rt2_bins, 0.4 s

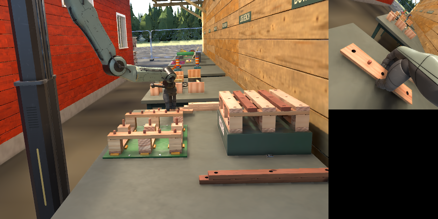R 528 378 34, 1 0 -100, 16 99 0, 44, tips 21 24 149, 28 87 150, 5 86 150, -16 84 145. Base. Camera 331 -1460 459, 9 97 -22, 99 -10 -5

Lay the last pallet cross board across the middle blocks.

0 133 77 166 129 129 131 192 128 128 128 128 128 128 128 128 128 128 128 128 128 128 128
